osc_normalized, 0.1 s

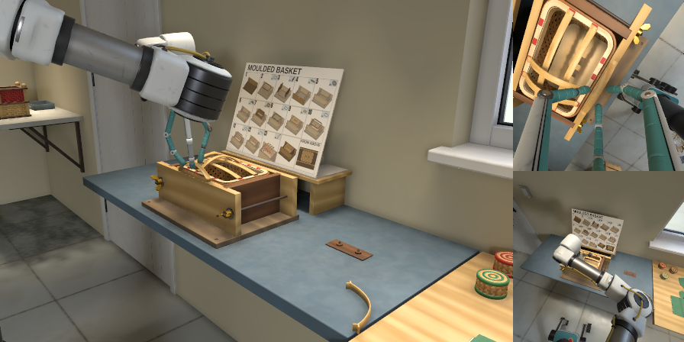R 565 -73 166, 9 -1 -100, -99 12 -9, 38, tips 0 -25 200, 22 13 199, -22 13 199. Base. Camera -170 -980 483, 71 65 -28, 67 -74 0

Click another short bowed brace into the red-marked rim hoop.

[0.000, 0.000, 0.000, 0.000, 0.000, 0.000, 0.67, 0.000, 0.000, 0.000, 0.000, 0.000, 0.000, 0.000, 0.000, 0.000, 0.000, 0.000, 0.000]
